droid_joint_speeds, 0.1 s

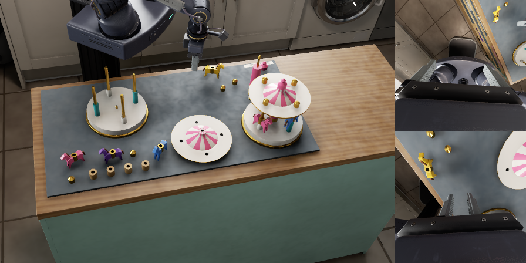R joints 29 25 35 106 -40 62 8, 434 -254 143, -1 -1 -100, 31 -95 0, 30. L joints -54 9 -7 84 -13 102 46, 304 55 423, 0 0 -100, 0 -100 0, 110. Torso joints 583. Base. Camera 919 -1418 1276, -24 60 -76, 90 42 6

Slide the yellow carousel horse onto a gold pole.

[-0.58, 0.69, 0.04, -0.35, -0.37, 0.09, 0.77, 0.73, 0.00, 0.00, 0.00, -0.01, 0.00, 0.01, 0.00, 0.00, -0.003, 0.000, 0.000, 0.00]
